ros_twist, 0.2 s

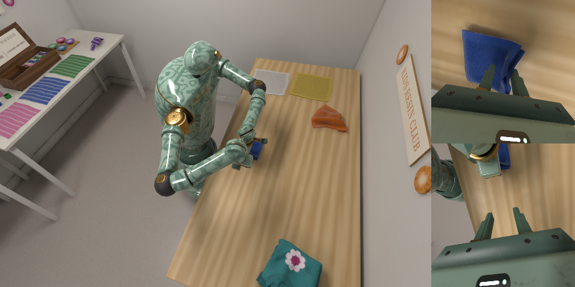R 428 -295 985, 0 34 -94, 100 1 0, 43. L 420 -126 845, 2 19 -98, -5 -98 -19, 34. Base. Camera 588 -836 1894, -27 54 -80, 93 34 -8

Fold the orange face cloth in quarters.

right_twist: {linear: {x: 0.000, y: 0.000, z: 0.000}, angular: {x: 0.00, y: 0.00, z: 0.00}}
right_gripper: {position: 0.043}
left_twist: {linear: {x: 0.002, y: -0.051, z: 0.021}, angular: {x: -0.34, y: 0.03, z: 0.00}}
left_gripper: {position: 0.034}
cmd_vel: {linear: {x: 0.000, y: 0.000}, angular: {z: 0.00}}
